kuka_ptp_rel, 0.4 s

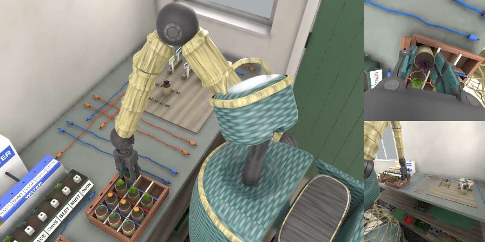R joints 144 -8 27 125 -28 -21 -46, 533 22 886, 0 0 -100, -99 -15 0, 44. Torso joints 613. Base. Camera -104 493 2060, 41 -53 -75, -78 -62 1

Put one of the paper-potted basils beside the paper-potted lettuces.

PTP_REL {A1 -0.98, A2 -0.78, A3 -0.51, A4 -0.20, A5 -0.23, A6 1.10, A7 0.25}
GRIP(42.6)
